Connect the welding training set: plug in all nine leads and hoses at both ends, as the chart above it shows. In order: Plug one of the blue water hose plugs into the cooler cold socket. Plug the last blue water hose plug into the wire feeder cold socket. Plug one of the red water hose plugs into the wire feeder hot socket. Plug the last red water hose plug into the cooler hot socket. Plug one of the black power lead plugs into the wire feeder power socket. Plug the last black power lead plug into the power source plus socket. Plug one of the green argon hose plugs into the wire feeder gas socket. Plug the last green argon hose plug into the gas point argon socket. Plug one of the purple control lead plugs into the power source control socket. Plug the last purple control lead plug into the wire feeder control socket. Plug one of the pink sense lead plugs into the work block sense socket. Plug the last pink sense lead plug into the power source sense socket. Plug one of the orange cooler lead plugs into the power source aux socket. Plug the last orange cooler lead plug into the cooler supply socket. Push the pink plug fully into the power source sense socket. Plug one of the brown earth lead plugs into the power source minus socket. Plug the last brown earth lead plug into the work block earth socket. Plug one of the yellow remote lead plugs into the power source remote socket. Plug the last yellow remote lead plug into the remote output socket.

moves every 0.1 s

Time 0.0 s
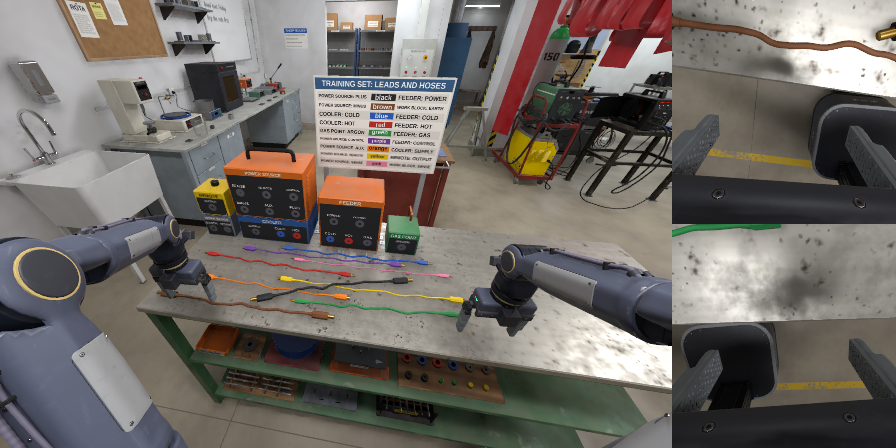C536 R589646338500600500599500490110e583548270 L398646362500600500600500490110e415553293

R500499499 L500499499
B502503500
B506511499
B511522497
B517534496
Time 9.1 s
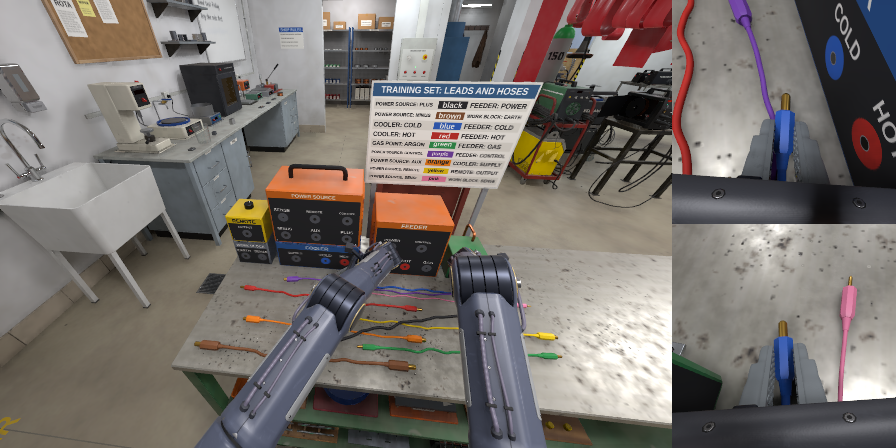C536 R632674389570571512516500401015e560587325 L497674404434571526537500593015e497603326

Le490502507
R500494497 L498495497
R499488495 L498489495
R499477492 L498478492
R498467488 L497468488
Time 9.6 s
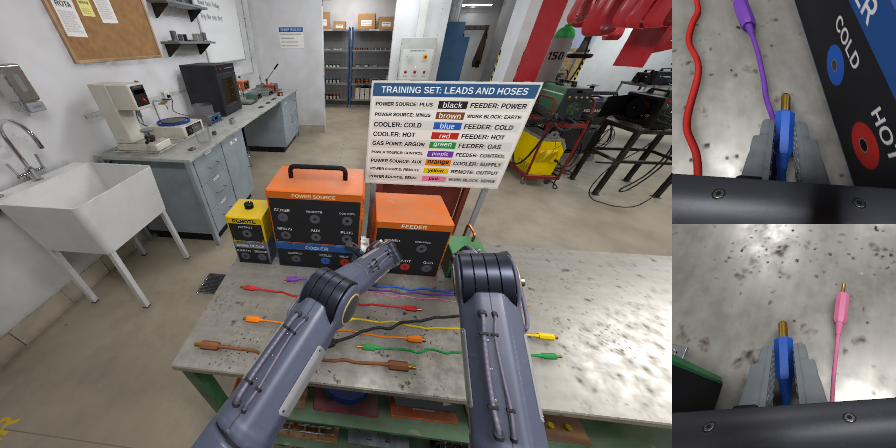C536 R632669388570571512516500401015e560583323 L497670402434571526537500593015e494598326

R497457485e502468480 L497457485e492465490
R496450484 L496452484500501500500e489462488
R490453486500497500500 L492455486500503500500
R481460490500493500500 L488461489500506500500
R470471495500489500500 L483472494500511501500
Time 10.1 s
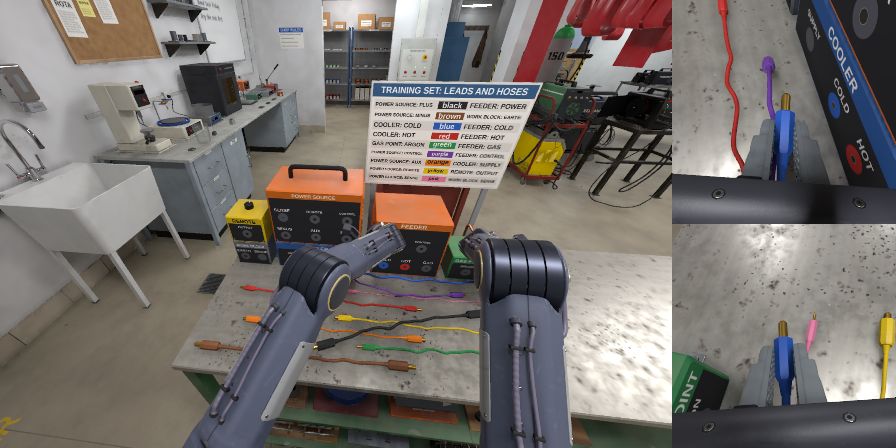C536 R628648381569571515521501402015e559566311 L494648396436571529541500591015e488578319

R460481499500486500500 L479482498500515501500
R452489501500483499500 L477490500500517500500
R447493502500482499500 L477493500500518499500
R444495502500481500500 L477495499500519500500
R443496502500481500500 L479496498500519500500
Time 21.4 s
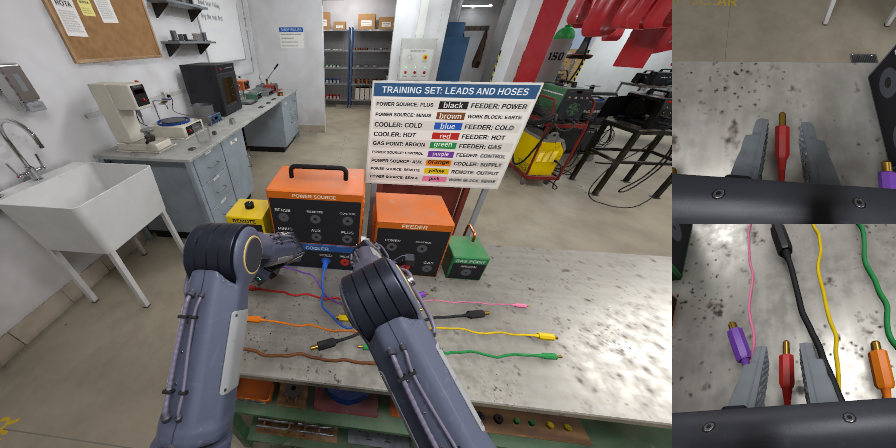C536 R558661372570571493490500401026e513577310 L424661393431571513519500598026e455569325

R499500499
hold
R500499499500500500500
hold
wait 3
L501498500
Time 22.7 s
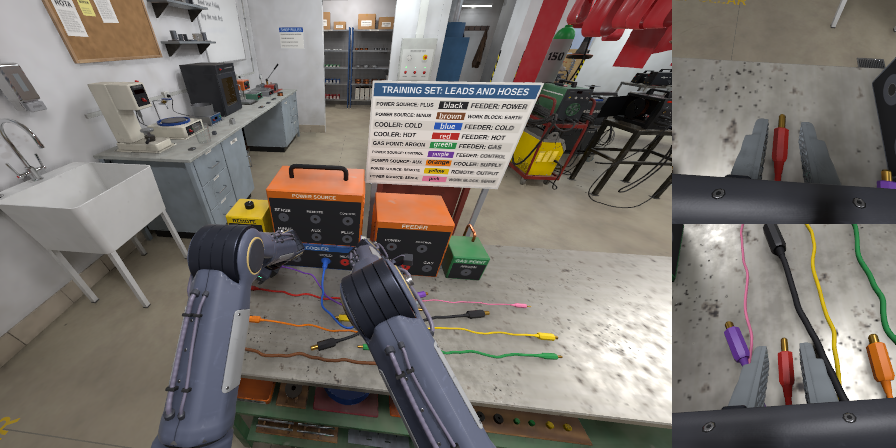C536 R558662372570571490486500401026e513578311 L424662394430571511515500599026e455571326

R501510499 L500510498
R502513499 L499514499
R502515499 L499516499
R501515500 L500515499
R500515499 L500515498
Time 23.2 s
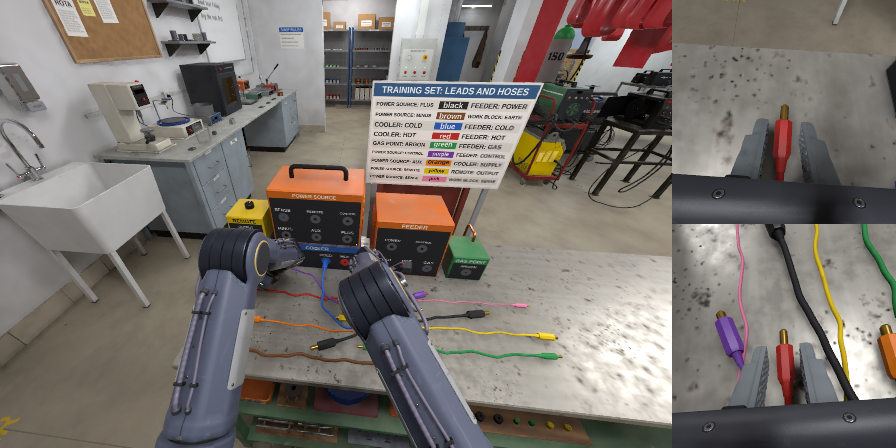C536 R559670372570571490486500401026e512583313 L423670393430571511515500599026e456575329

R500513499 L500513499
R501510499 L500510499
R501507499 L501506499
L501502499
hold
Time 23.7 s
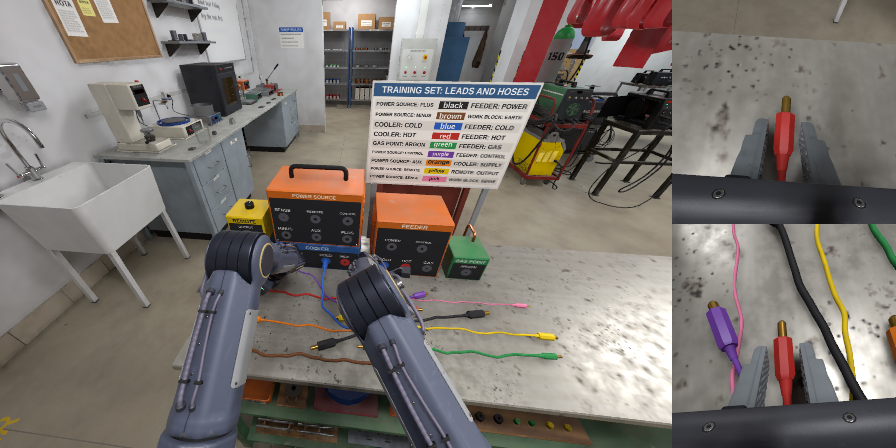C536 R559674372570571490486500401026e512585315 L423674393430571511515500599026e457578331

R500499499
R500499499500500500474 L500499499500500500474
hold
hold
hold
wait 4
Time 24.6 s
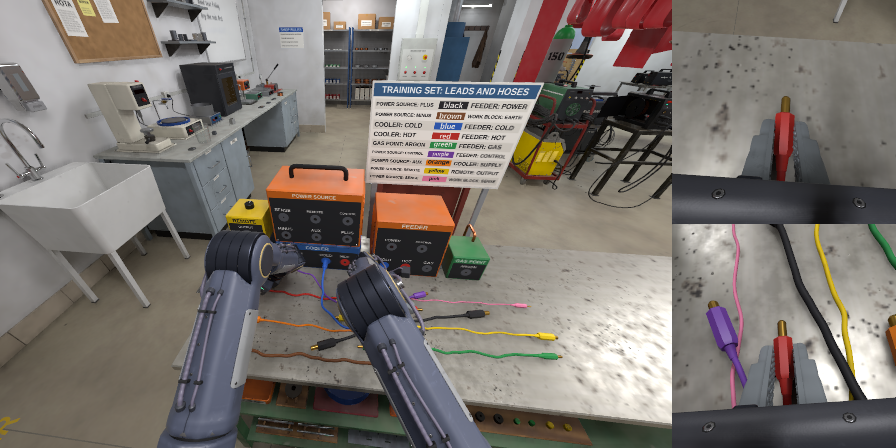C536 R559674372570571490486500401015e512585315 L423674393430571511515500599015e457578331

R501494499 L501493498
R500487497 L501486497
R500481491 L500480490
R499479484 L498478481
R498479474 L497478469
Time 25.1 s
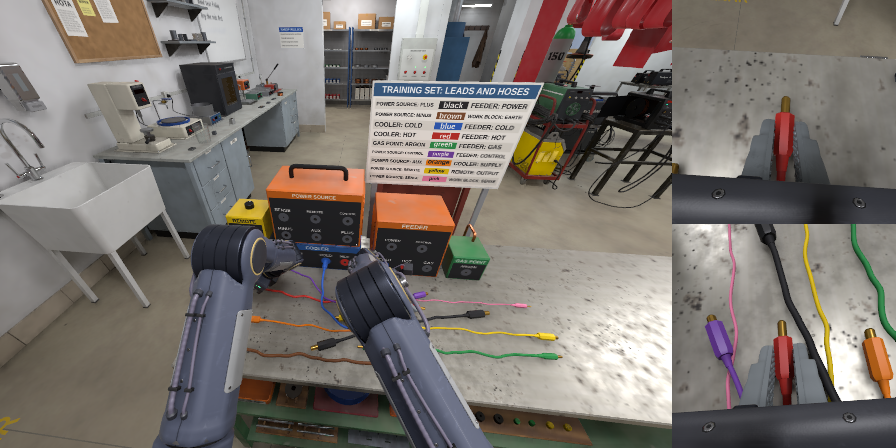C536 R558666368570571491487500401015e511580311 L423666388430571511515500599015e456571326

R497481465 L496481459
R496486457 L495486450e492472473
R496490453 L495490445e491474472
R496490452 L495490444e491475471
R496486454 L495485447
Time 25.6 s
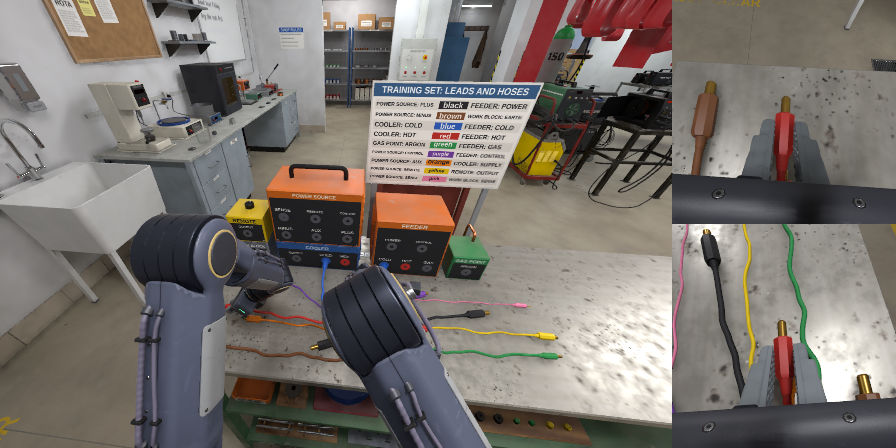C536 R556660348570571491487500401015e507566295 L420660364430571511515500599015e452556311

R496479461 L496478456
R498471468500500500500 L498471464
R502466479500497500500 L502466476500502501500
R507467491500494500500e518478476 L509466489500505501500
R514474505499491499500e519484487 L518474505499509500500
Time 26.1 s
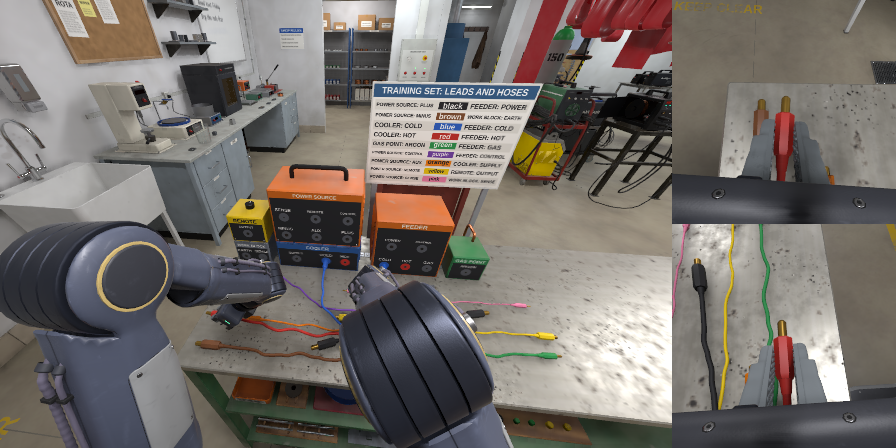C536 R557644335570571495493500400015e512553279 L422644349431571515520500598015e444545293

R520482517499487499500 L526482517499512500500
R524490525500483500500 L533490525500516501500
R525494529501481500500 L538495528501518501500
R524496531501480500500 L541497529501519500500
R521497531500481500500 L541497528500518500500
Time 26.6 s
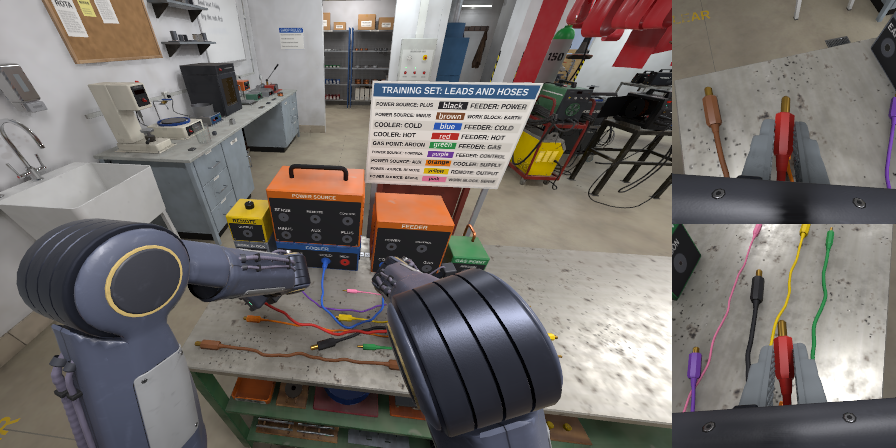C536 R567640347569571514521500402015e521549278 L437640361436570532545500589015e448545293

R520497531500480500500 L544497528500519500500
R517497530501480500500 L544497527501519500500
R515497528501480500500 L547497526501519499500
R514497528501480500500 L548497524500519499500
R511498527500480500500 L547499522500519500500
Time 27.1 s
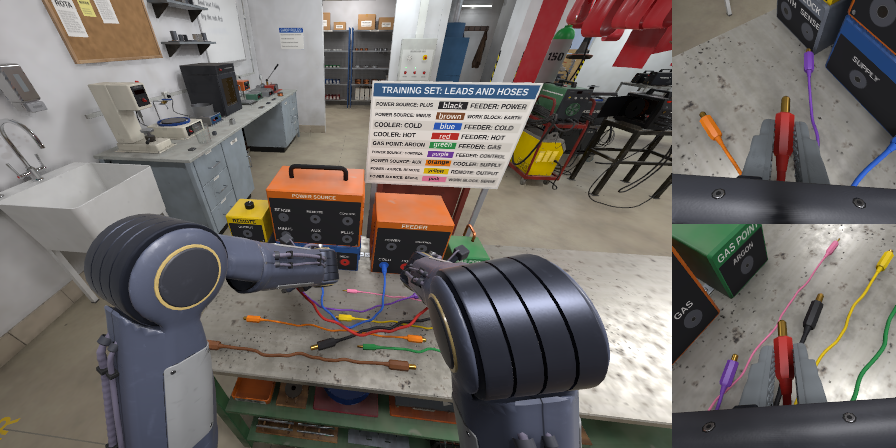C536 R577639365558571540557500418015e530547282 L464639377453570553575500566015e455547297

R508500527500480500500 L547501522501519500500
R502505525500480500500 L543506521501519500500
R495511524501480500500 L539511520500519500500
R487517524501480500500 L534518519500519500500
R482522523500481500500 L529523518500519500500
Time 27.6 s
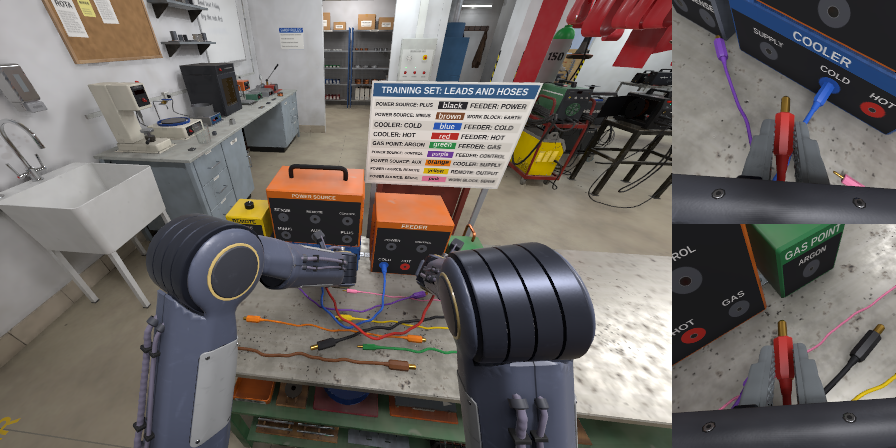C536 R576644377543570557580500440015e534549288 L483644387471570565592501540015e462551303

R478526521500481500500 L527526516501519499500
R476528519500480501500 L526527515501519499500
R474527517500480500500 L526527512500518500500
R475526515500481500500 L525527511500518500500
R477524513500483500500e472531521 L523524508500517500500
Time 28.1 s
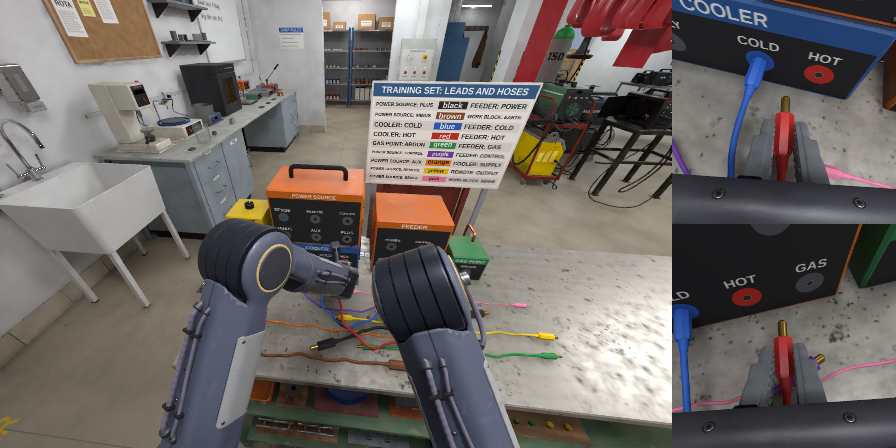C536 R564658388520571568596499472015e521562301 L498659395495570572600501507015e469559312

R481520510501486501500e480527518 L520520506500514500500
R485514506501489500500 L514514503500510500500
R490510504500493500500 L509510501500507499500
R495504501500497500500 L504504500
hold
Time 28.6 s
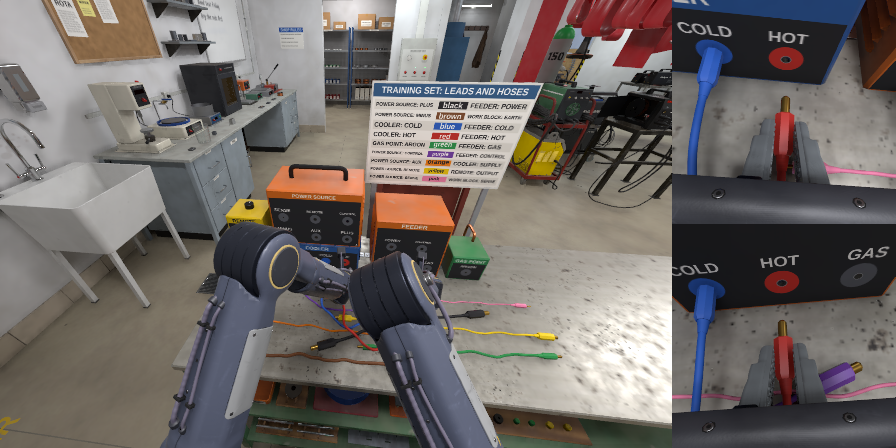C536 R557666391508571570599499489015e515570306 L505666397507570571600500490015e471564316

R500499499
hold
L500498500
R501498503 L500498503501500500500
R502497508501500500500 L500497508
R503497513 L500497513
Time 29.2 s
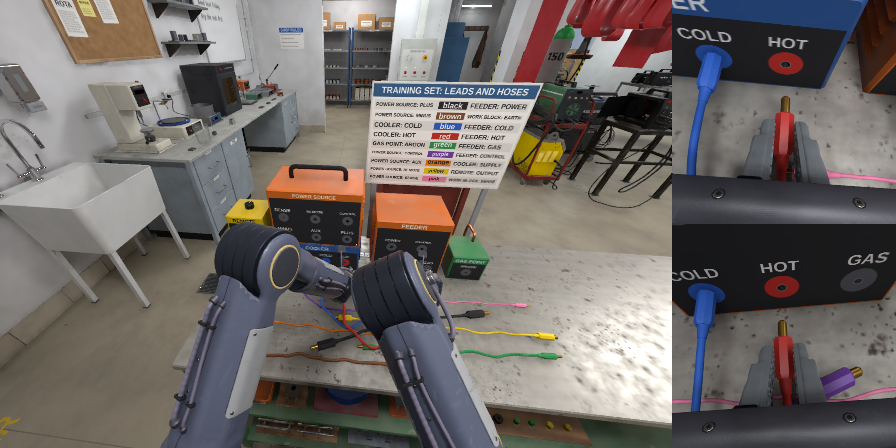C536 R557665393508570571599500489015e517570307 L505666399507569572600500490015e471564317

R504497516502500500500 L500496517500501500500
R503496516e508505508 L500496516
R502498514e508504507 L500497514
R501498512e509503507 L500498512501500500500
R502499511e510503507 L501499511
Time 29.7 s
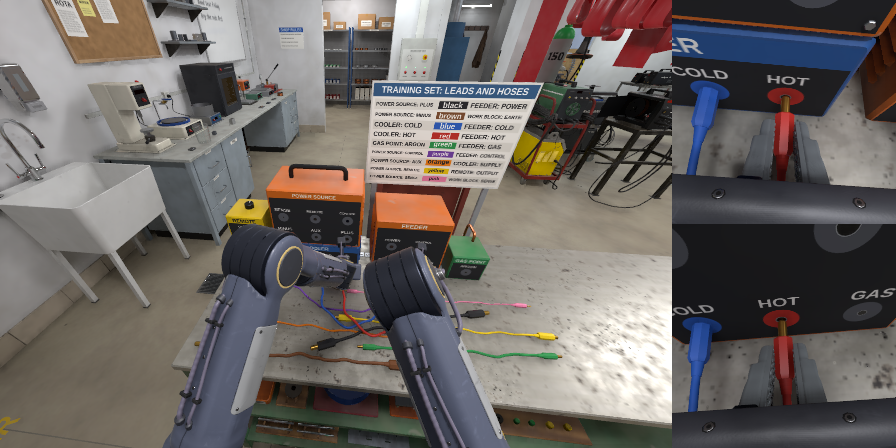C536 R559665401508569572599500489015e521572310 L505665407508569572599500489015e472567319

R501499511e510503507 L501499511
R502499512e510503507 L501497512
R502499514e510504507 L502498514
R502499513e509504507 L502497514
R502499515e506505506 L502498516
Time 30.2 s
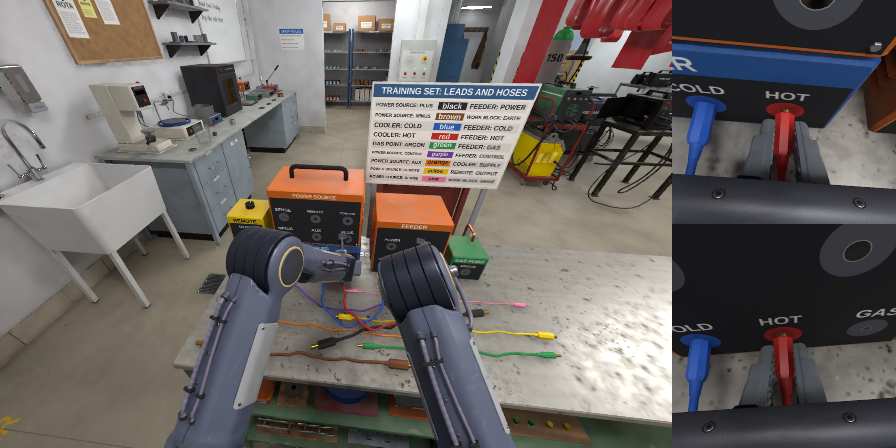C536 R559665407508570571599500489015e527572314 L506665412507570571599500489015e471570323

R502499514e503506505 L502498515502500500500
R502499513502500500500
hold
hold
R501499509502500500500 L501498509
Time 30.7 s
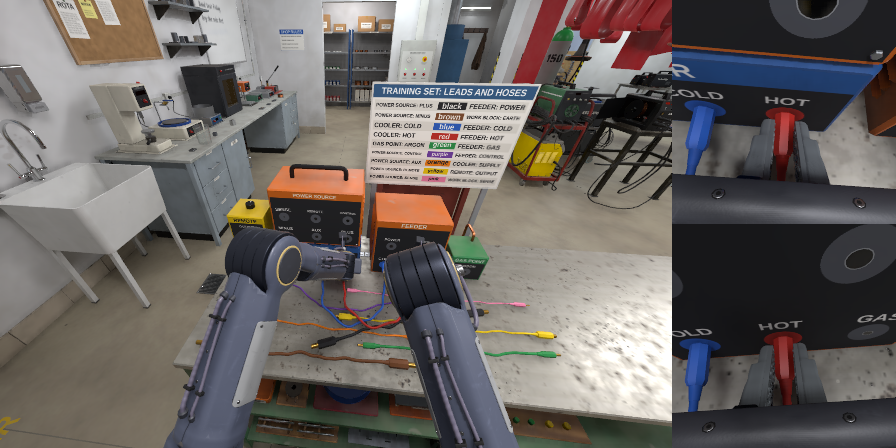C536 R560664408507571570599500490015e528572315 L506665414507571571599501489015e471571325

R501499505 L501498505502500500500
R500499501501500500500 L500498501
R500499498500500500500 L500498498501500500500
R500499497 L500498497
hold
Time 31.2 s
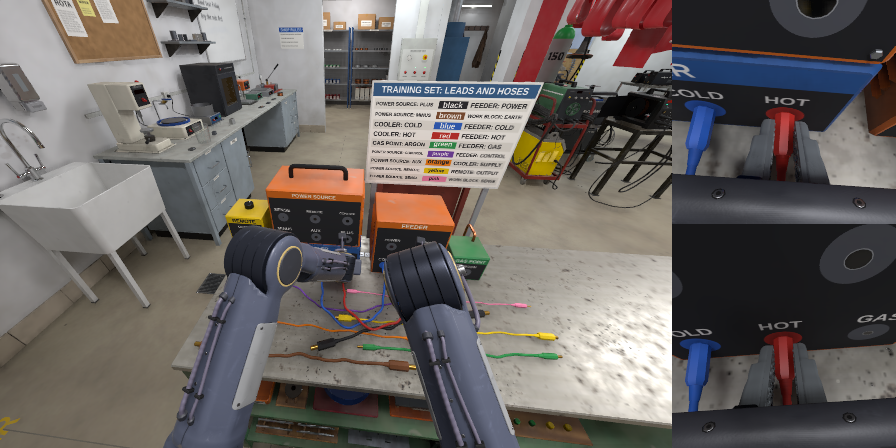C536 R559664405507571570599500490015e528570312 L505665411507570571599501489015e471569321

hold
hold
hold
R500499497500500500514 L500498497500500500514
hold
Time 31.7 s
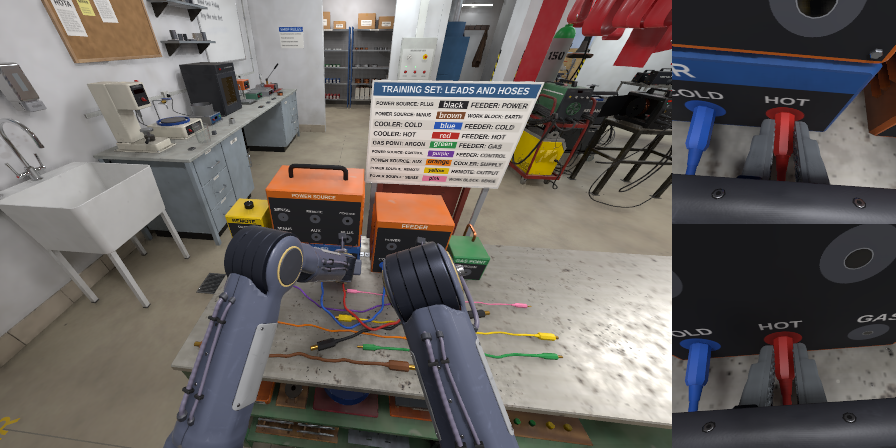C536 R559664405507571570599500490015e527570311 L505664411507570571599501489015e471569321

hold
hold
hold
hold
hold
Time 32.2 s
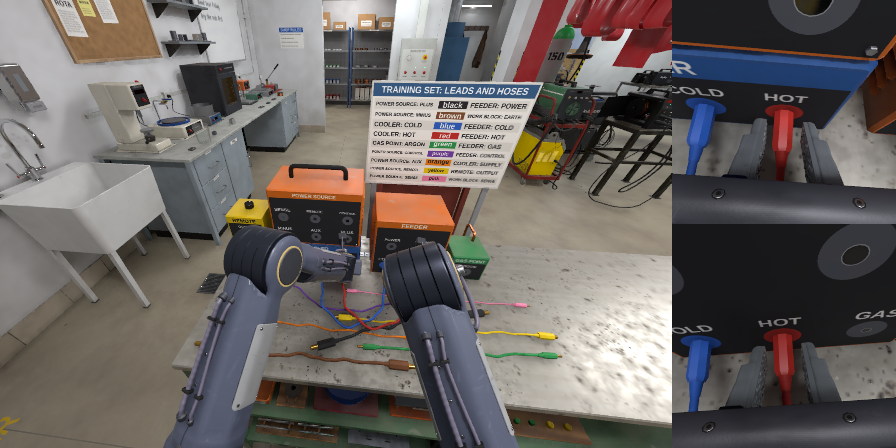C536 R559664405507571570599500490029e527570312 L506664411507570571599501489029e471569321

hold
hold
hold
Le495502504
Le490503507
Le486504508
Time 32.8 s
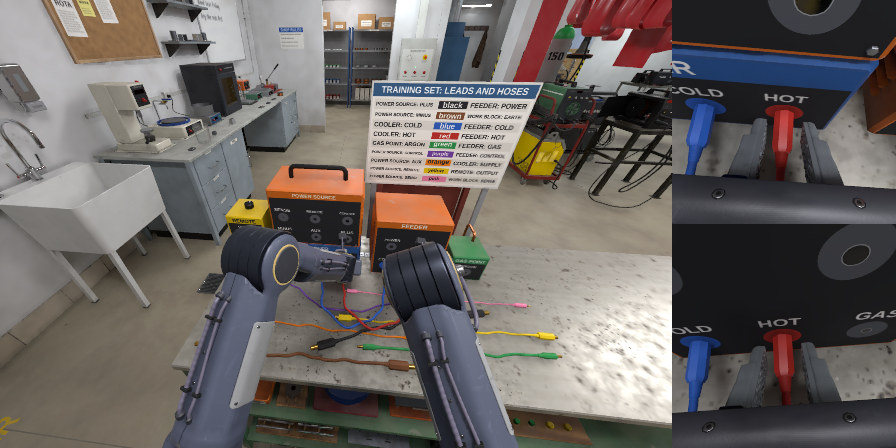C536 R559664405507571570599500490029e527570312 L505664411507570571599501489029e469569322

Re505499501
Re515495501
Re522493501
R500499499e523493500
R499498498e520494499 L500498498
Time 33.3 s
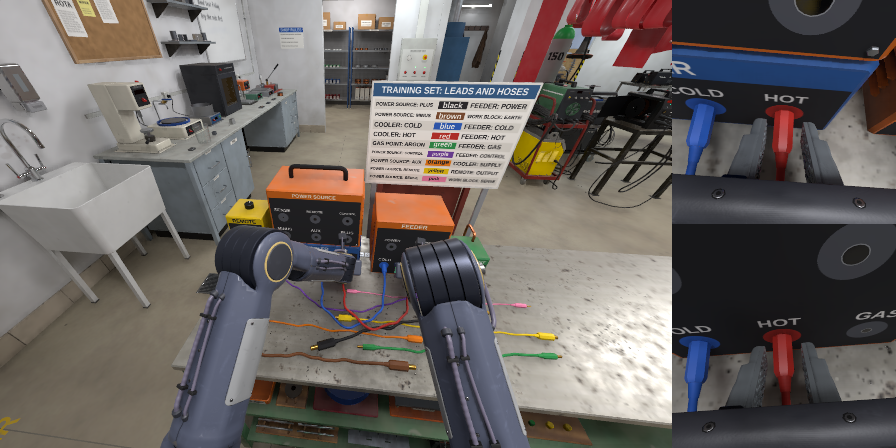C536 R559665405507571570599500490029e534568312 L505664411507570571599501489029e467570323

R499494495e514492496 L499493495
R500489491 L497488491500499500500
R502484486500502500500 L493484487500497500500
R506481483500504500500 L488481485500493500500
R510481481500507500500 L482481484500490500500
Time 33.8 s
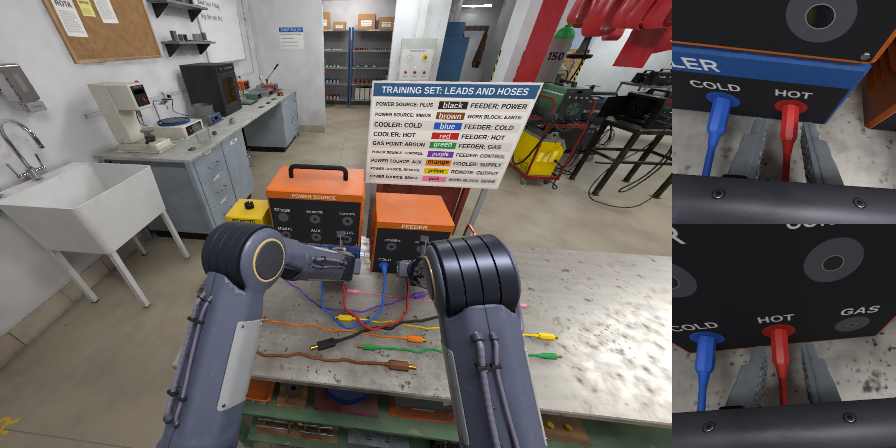C536 R560659401508571570599500488029e539561306 L504660407505570571600501492029e465564319

R514483481499509501500 L476482484500486499500
R517486482499511501500 L470486484499483499500
R521489482499512500500 L469489484499482499500
R520491482499512500500 L468490483499481499500
R519491482500512501500 L469490483499481500500
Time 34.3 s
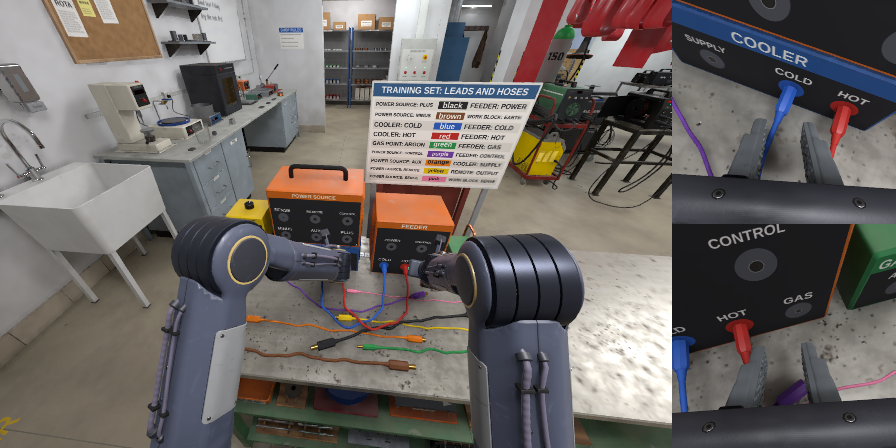C536 R569652391521572566595501468029e545554298 L488651398484571569597499523029e461557312

R520492482500513501500 L471491481499481500500
R519494484499513500500 L475495480500481499500
R519497486499512500500 L480497481500481499500
R519500489499512501500 L485500482499481500500
R519503492499512501500 L490503482499481500500
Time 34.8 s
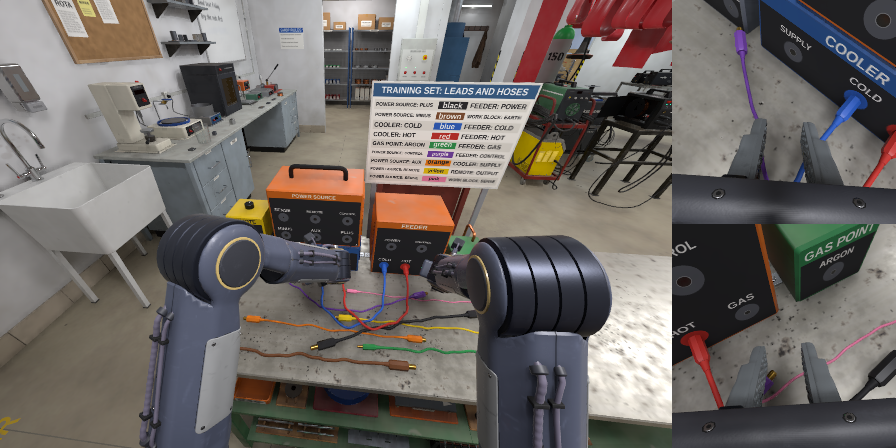C536 R580649384535573559585502448029e545552295 L476649389463572558583498555029e462555308

R519505494499512500500 L494505482499481499500
R518506493500512500500 L497505481500482499500
R517505493500513500500 L498506479500482499500
R516505492499512500500 L499506478499481499500
R516505492499512501500 L501506478499481499500
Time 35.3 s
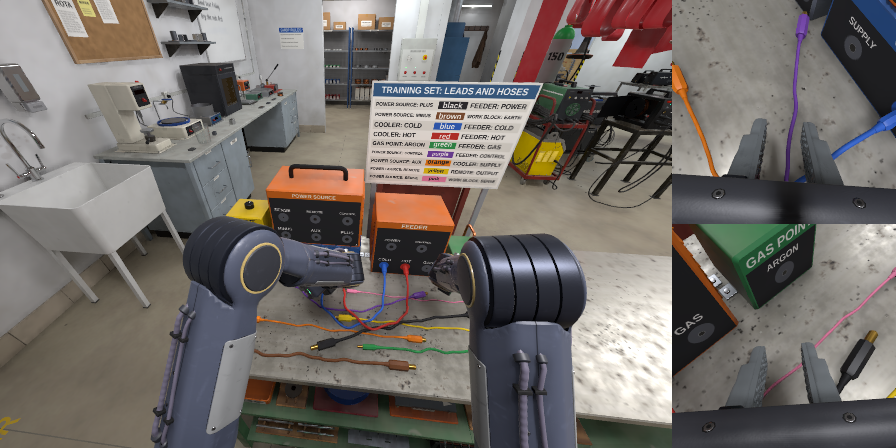C536 R589653381547574549571501430029e545554299 L474652379447573542560498580029e468557309

R516506491500512501500 L503506477499481499500
R514506491500512500500 L503506475499482500500
R513505491499512500500 L505506475499482499500
R514505490499513501500 L507506474499481499500
R513506489499512501500 L508506474500481499500
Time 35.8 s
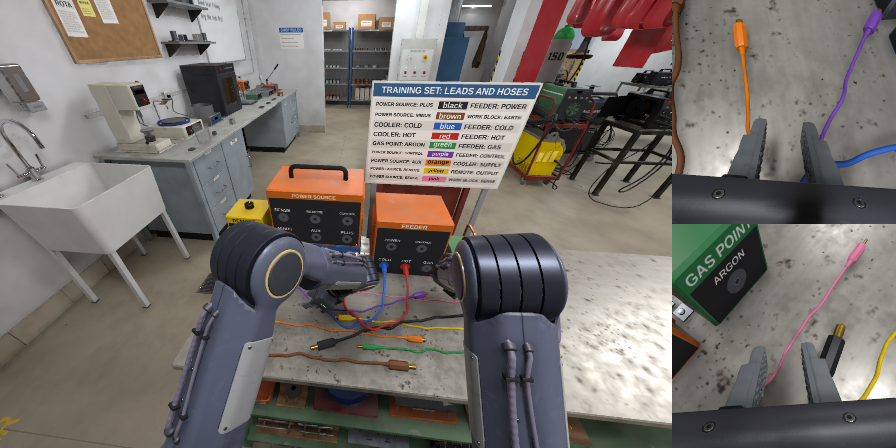C536 R597656376555575536553501416029e545557302 L477656366437575520529498596029e474560310

R512506489499512500500 L510506473500481499500
R511505489500512500500 L512506473499481499500
R511505489500512500500 L514506474499482499500
R510505488499513501500 L516506473499481499500
R509505489499512501500 L516505474499482499500
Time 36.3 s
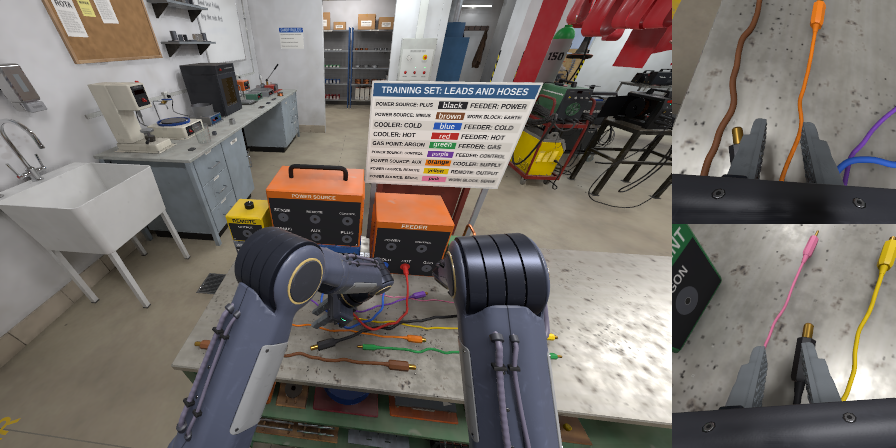C536 R603659371561576524536501407029e545560306 L483659354435576500499499600029e480563311

R508505490499510500500 L515505477499484499500
R506503492500508500500 L513504481500487499500
R503502493500506500500 L509502486500490500500
R502501495500504500500 L505501492500494500500
hold
